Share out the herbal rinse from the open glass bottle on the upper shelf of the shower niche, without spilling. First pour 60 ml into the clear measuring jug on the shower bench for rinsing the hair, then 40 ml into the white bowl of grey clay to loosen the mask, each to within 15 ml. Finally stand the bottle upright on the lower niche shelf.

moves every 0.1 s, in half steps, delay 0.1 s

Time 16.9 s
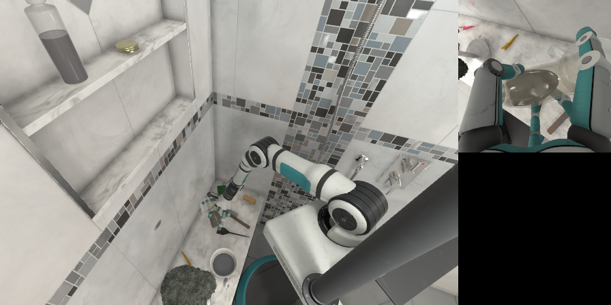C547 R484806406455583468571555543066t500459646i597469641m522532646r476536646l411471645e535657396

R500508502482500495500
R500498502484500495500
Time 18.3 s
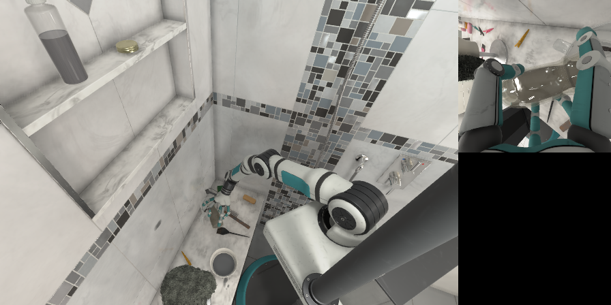C547 R484806407463576447577557529067t500459646i597469641m522532646r476536646l411471645e540672394

hold
hold
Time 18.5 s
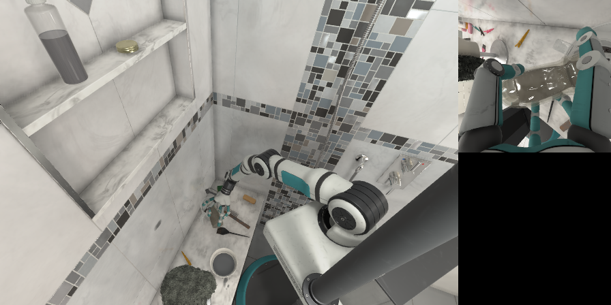C547 R484806407463576448577557529067t500459646i597469641m522532646r476536646l411471645e540672394

hold
hold
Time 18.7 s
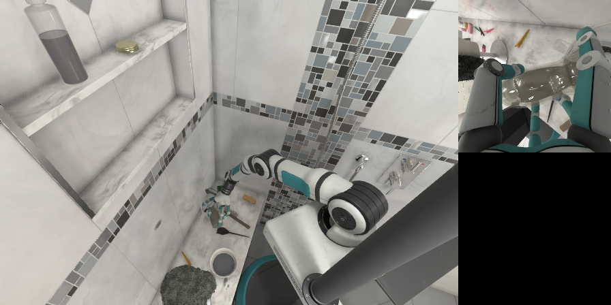C547 R484806407463576448577557529067t500459646i597469641m522532646r476536646l411471645e540672394

R498496498t499527489m498486496r512471488
hold
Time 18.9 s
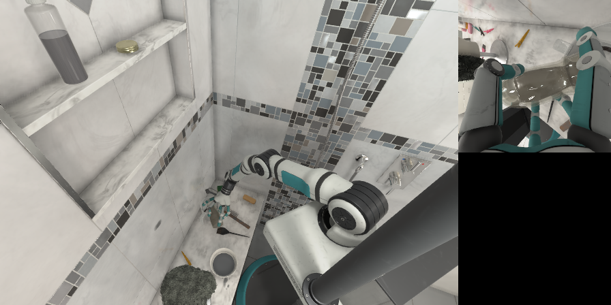C547 R484806407462576448577557529067t500459646i597469641m522532646r476536646l411471645e540672394

hold
hold
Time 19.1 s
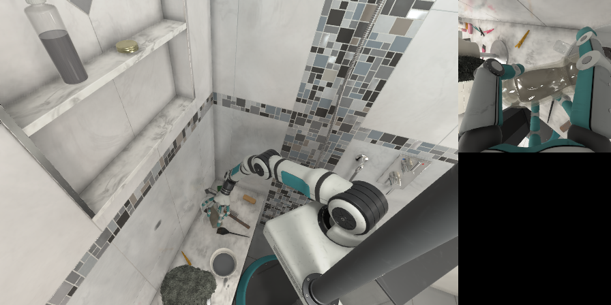C547 R483806407463576448577557529067t500459646i597469641m522532646r475536646l411471645e540672394

hold
hold
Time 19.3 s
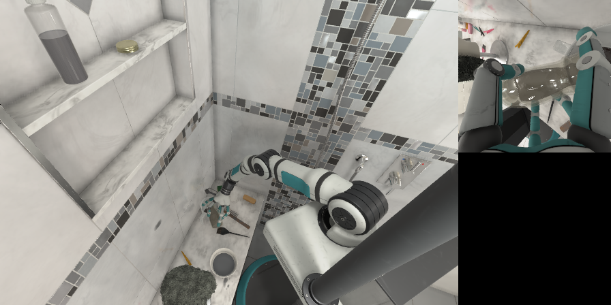C547 R483806407463576448577557529067t500459646i597469641m522532646r475536646l411471645e540672394

hold
hold
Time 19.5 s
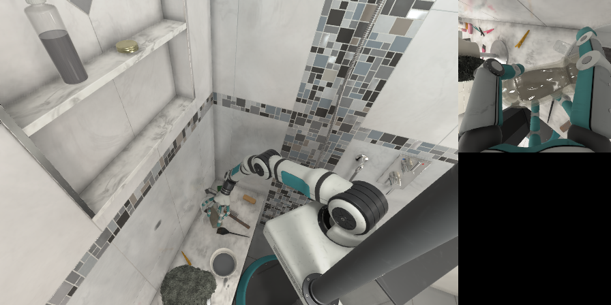C547 R483806407462576448577557529067t500459646i597469641m522532646r475536646l411471645e540672394

hold
R502498500
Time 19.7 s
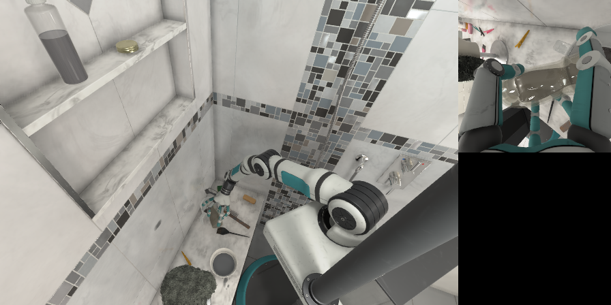C547 R483806407462576448577557529067t500459646i597469641m522532646r475536646l411471645e540672394

R502502498506500504500
R504504496514502505500
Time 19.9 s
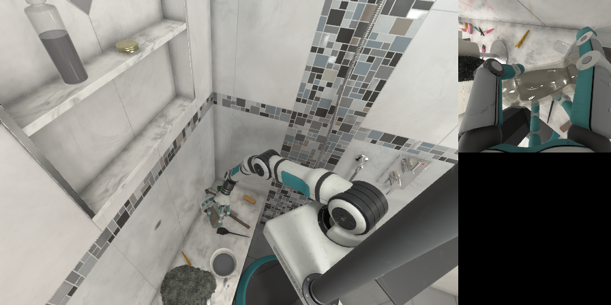C547 R483806407462577448576557529067t500459646i597469641m522532646r475536646l411471645e540673394

R506502494522502509500
R506500496527500511500
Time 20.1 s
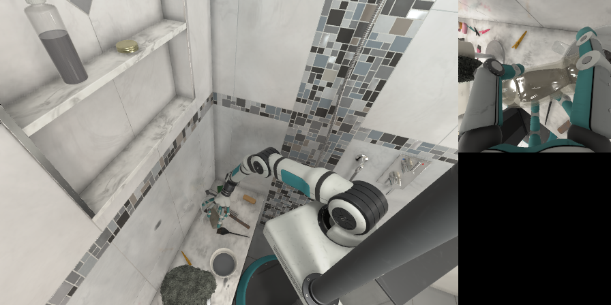C547 R483807406460579453575557532067t500459646i597469641m522532646r475536646l411471645e539670394

R508494496526496509500
R508488494522492507500
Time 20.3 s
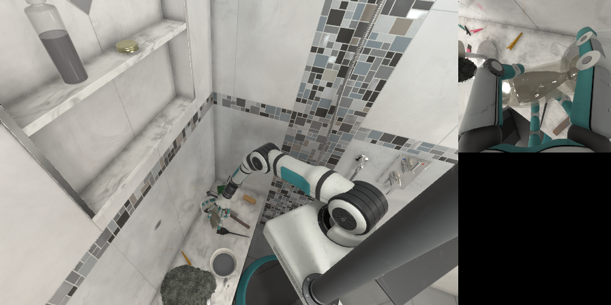C547 R484807406457582462573557538067t500459646i597469641m522532646r475536646l411471645e537665395

R511478487514480505500
R517472479506470504500
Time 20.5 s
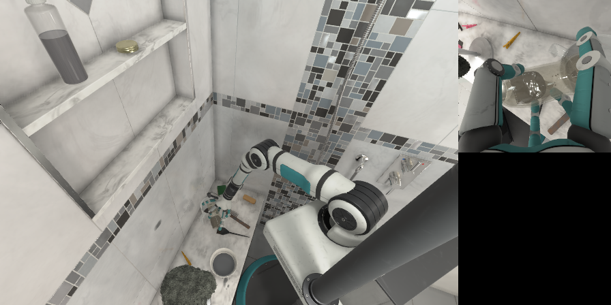C547 R484806406456583466570555546067t500459646i597469641m522532646r475536646l411471645e536660396

R523472473500464502500
R528480465500464502500
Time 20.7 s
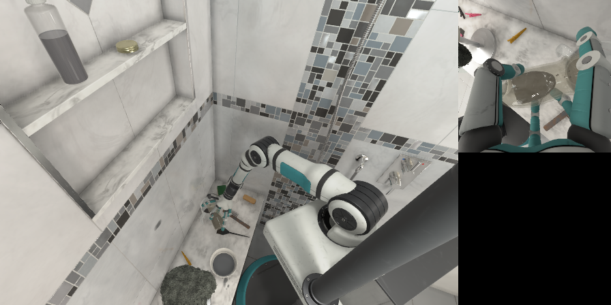C547 R486803403460583462563555555067t500459646i597469641m522532646r475536646l411471645e535657396

R532486458500464502500
R536490452500464502500
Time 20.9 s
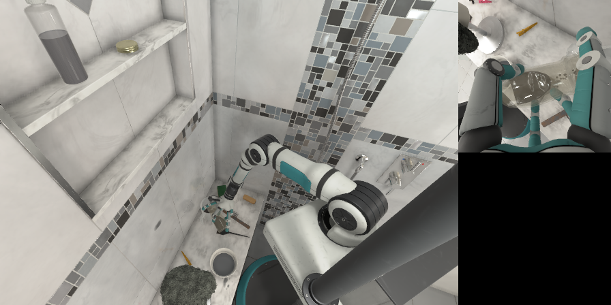C547 R489802399465583458554555563067t500459646i597469641m522532646r475536646l411471645e534655396

R540496448500464502500
R541500446500464502500
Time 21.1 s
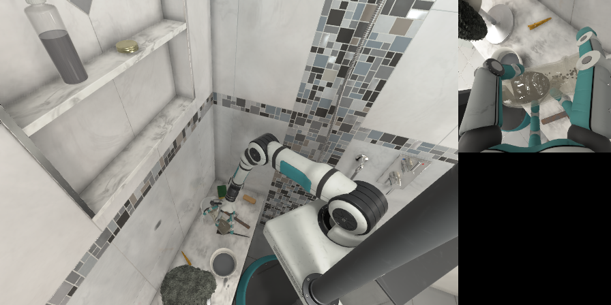C547 R493801394470583453545555570067t500459646i597469641m522532646r475536646l411471645e534653396

R543504442500464502500
R543508440500464502500
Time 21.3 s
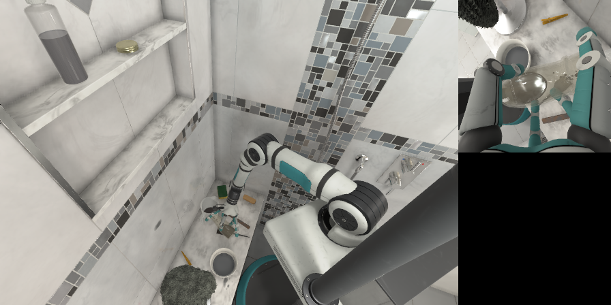C547 R498802388476583450534555576067t500459646i597469641m522532646r475536646l411471645e533652396

R545512438500464502500t499527489m498487496r512470487l500500499
R547514436500464502500
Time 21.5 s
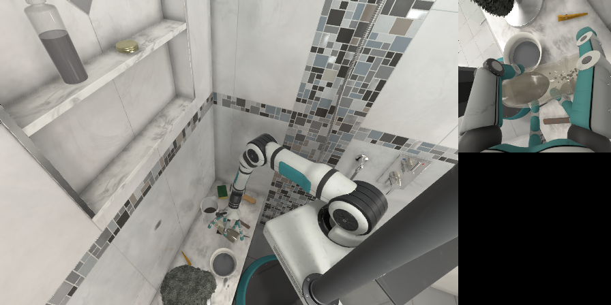C547 R503803381482583447523555580067t500459646i597469641m522532646r475536646l411471645e531652394

R547516436500464500500
R545518440502464500500
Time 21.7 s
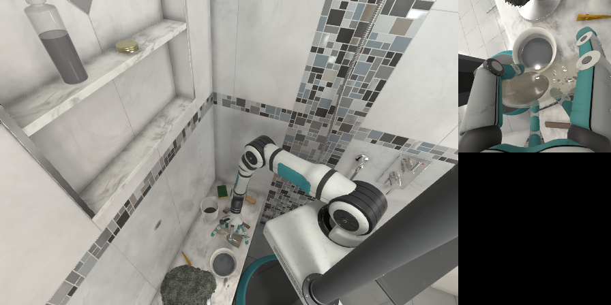C547 R508805374489583446512555582067t500459646i597470641m522532646r475536646l411471645e530653393

R543520440502464502500
R543522442500464502500
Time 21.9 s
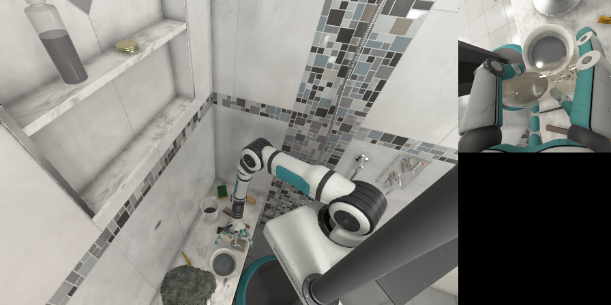C547 R513808368496584446500555584067t500459646i597470641m522532646r475536646l411471645e527654391

R541522446500464502500
R536522450500464502500
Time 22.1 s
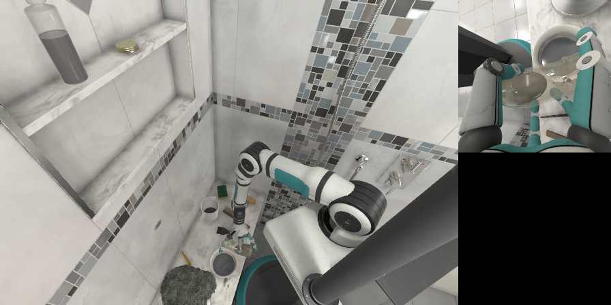C547 R517811361503584445488555583067t500459646i597470641m522532646r475536646l411471645e525656388

R530518458500470502500
R521514471502476502500
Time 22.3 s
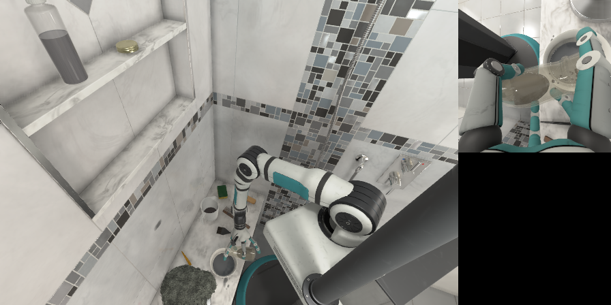C547 R521813356509584446477554581067t500459646i597470641m522532646r475536646l411471645e523659385

R511506485
R506500494500496500500
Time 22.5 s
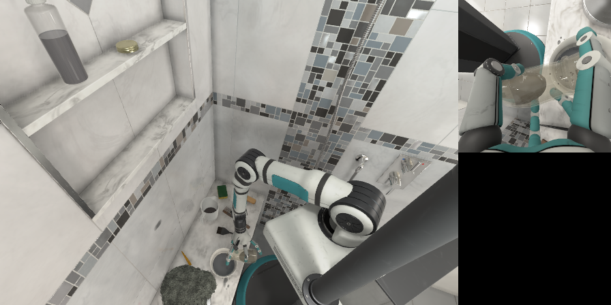C547 R523815354513584448471553579067t500459646i597470641m522532646r475536646l411471645e521660382

hold
R502496500
